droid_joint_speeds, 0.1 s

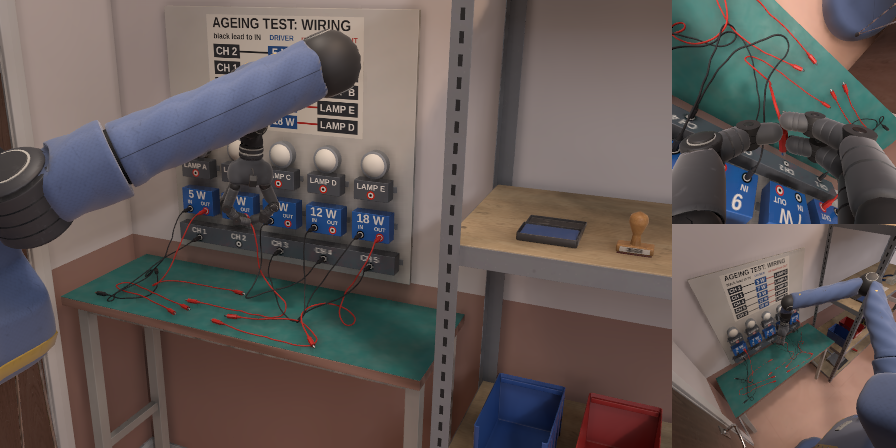R joints 118 42 -118 108 -68 17 33, 758 -221 240, 5 12 -99, -55 83 7, 0, tips 0 -13 159, 15 4 159, -15 13 160. Torso joints 687. Base. Camera -707 -1166 817, 86 41 -32, 43 -90 0

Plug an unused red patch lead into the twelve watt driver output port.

[0.05, 0.36, -0.02, -0.12, -0.21, -0.05, 0.59, 1.00, 0.000, 0.000, 0.000, 0.000, 0.000, 0.000, 0.000, 0.000, 0.000, 0.009, 0.000, 0.000, 0.00]
